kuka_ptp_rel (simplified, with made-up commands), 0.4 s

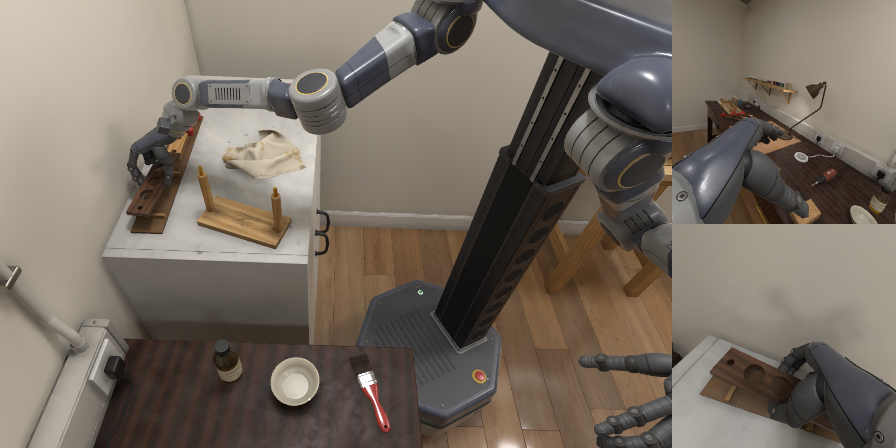R joints -4 73 93 48 -48 -46 -24, 693 -386 58, 15 25 -96, 85 -52 0, 45, tips 15 16 124, 23 76 125, 6 76 125, -10 40 61, -21 40 55. L joints -11 -40 92 116 109 -68 -9, 254 441 233, 71 -45 -54, -67 -66 -33, 96, tips 15 12 123, 21 -106 124, 4 -106 125, -13 -107 122, -28 -104 102. Torso joints 687. Base. Camera 657 467 779, -31 -58 -75, -90 43 4

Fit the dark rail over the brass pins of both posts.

R: PTP_REL {A1 -10.14, A2 3.60, A3 -1.29, A4 11.62, A5 -12.50, A6 1.22, A7 21.51}
R: GRIP(30.1)
R: SET_thumb({thumb_x -0.6, thumb_y 0.9, thumb_z -0.2})
R: SET_middle({middle_x 0.3, middle_y 1.0, middle_z 0.8})
R: SET_ring({ring_x 0.1, ring_y 0.9, ring_z -1.5})
R: SET_little({little_x -1.1, little_y 1.5, little_z -3.3})
L: PTP_REL {A1 -0.07, A2 -0.08, A3 0.10, A4 0.13, A5 0.01, A6 0.05, A7 0.17}
